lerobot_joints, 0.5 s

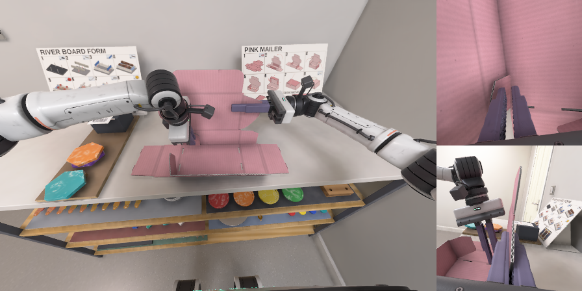R joints 68 41 -70 67 -15 66 -94, 566 -75 173, 1 100 0, 100 -1 2, 2. L joints 91 29 -89 102 -111 81 -17, 542 77 53, 40 -6 -91, -92 0 -40, 10. Torso joints 312. Base. Camera 150 -3 423, 70 -3 -72, -4 -100 0
{"right_j1.pos": 67.9, "right_j2.pos": 41.4, "right_j3.pos": -70.5, "right_j4.pos": 66.7, "right_j5.pos": -15.5, "right_j6.pos": 66.4, "right_j7.pos": -93.9, "right_grip.pos": 2, "left_j1.pos": 90.6, "left_j2.pos": 29.0, "left_j3.pos": -88.5, "left_j4.pos": 101.7, "left_j5.pos": -110.8, "left_j6.pos": 81.2, "left_j7.pos": -16.7, "left_grip.pos": 8, "t1.pos": 312.1, "forward.pos": 0.0, "left.pos": 0.0, "turn_left.pos": 0.0}

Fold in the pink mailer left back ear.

{"right_j1.pos": 67.8, "right_j2.pos": 40.6, "right_j3.pos": -71.0, "right_j4.pos": 65.7, "right_j5.pos": -15.5, "right_j6.pos": 67.8, "right_j7.pos": -93.3, "right_grip.pos": 0, "left_j1.pos": 91.9, "left_j2.pos": 36.3, "left_j3.pos": -83.8, "left_j4.pos": 114.5, "left_j5.pos": -112.4, "left_j6.pos": 82.1, "left_j7.pos": -1.2, "left_grip.pos": 39, "t1.pos": 311.7, "forward.pos": 0.1, "left.pos": 0.0, "turn_left.pos": 0.0}
